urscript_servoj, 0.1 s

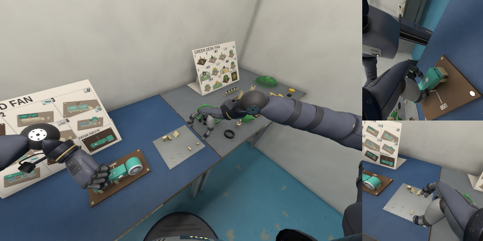R joints 82 59 -81 124 86 -48 42, 441 -81 122, -24 40 -89, 84 54 2, 62, tips 15 8 124, 24 85 125, 6 85 125, -10 40 66, -21 39 59. L joints 40 88 -50 128 127 -75 -127, 300 250 56, 26 -39 -88, 85 52 2, 16, tips 17 -26 124, 17 -68 125, 7 -45 63, -10 -43 56, -22 -42 51. Torso joints 590. Base. Camera 130 -3 503, 70 -3 -72, -4 -100 0
servoj([1.4289, 1.0246, -1.4191, 2.1629, 1.5060, -0.8392, 0.7270]) # right
rq_move(89) # right
set_thumb([0.015, 0.008, 0.124]) # right
set_index([0.024, 0.085, 0.125]) # right
set_middle([0.006, 0.085, 0.125]) # right
set_ring([-0.010, 0.040, 0.066]) # right
set_little([-0.021, 0.039, 0.059]) # right
servoj([0.6981, 1.5304, -0.8757, 2.2398, 2.2086, -1.3071, -2.2156]) # left
rq_move(213) # left
set_thumb([0.017, -0.026, 0.124]) # left
set_index([0.017, -0.068, 0.125]) # left
set_middle([0.007, -0.045, 0.063]) # left
set_ring([-0.010, -0.043, 0.056]) # left
set_little([-0.022, -0.042, 0.051]) # left
set_torso([0.590])
set_base([0.000, 0.000, 0.0000])

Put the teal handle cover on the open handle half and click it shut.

servoj([1.4291, 1.0226, -1.4193, 2.1611, 1.5060, -0.8400, 0.7273]) # right
rq_move(90) # right
set_index([0.024, 0.086, 0.125]) # right
set_middle([0.006, 0.086, 0.125]) # right
set_ring([-0.010, 0.041, 0.065]) # right
servoj([0.6940, 1.5274, -0.8800, 2.2353, 2.2029, -1.3059, -2.2190]) # left
rq_move(253) # left
set_thumb([0.020, -0.053, 0.114]) # left
set_index([0.019, -0.042, 0.116]) # left
set_little([-0.021, -0.042, 0.051]) # left
set_base([0.000, 0.000, -0.0001])
